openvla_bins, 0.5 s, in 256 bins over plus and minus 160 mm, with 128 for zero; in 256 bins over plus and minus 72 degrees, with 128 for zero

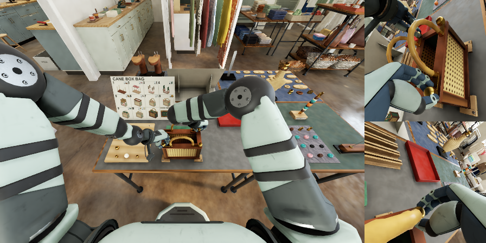R 88 43 654, 0 64 77, 82 -44 36, 13, tips 12 28 104, 20 54 105, 4 52 104, -8 35 48. L -94 114 596, 0 64 77, -71 54 -45, 13, tips 15 -28 103, 20 -53 105, 5 -54 105, -8 -35 48. Base. Head 0 50. Camera 680, 0 -64 -77

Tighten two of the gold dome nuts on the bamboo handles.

129 128 128 128 126 126 0 125 116 133 129 135 130 127 131 130 128 129 128 128 128 128 128 126 126 0 129 139 133 129 124 129 129 123 130 128 127 127 128 128 128 128 128
